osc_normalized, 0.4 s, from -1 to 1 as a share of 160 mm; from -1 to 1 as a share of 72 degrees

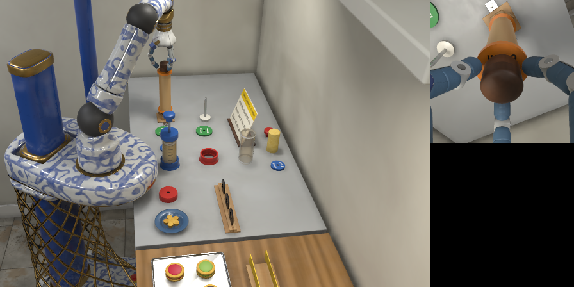R 20 511 252, 0 0 -100, -88 48 0, 45, tips 0 -31 147, 26 15 147, -26 15 147. Base. Camera 898 -1050 1165, -31 75 -59, 91 41 4

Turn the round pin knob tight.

[0.002, 0.000, 0.000, -0.006, -0.003, 0.648, 0.36, 0.000, 0.000, 0.000, 0.000, 0.000, 0.000, 0.000, 0.000, 0.000, 0.000, 0.000, 0.000]
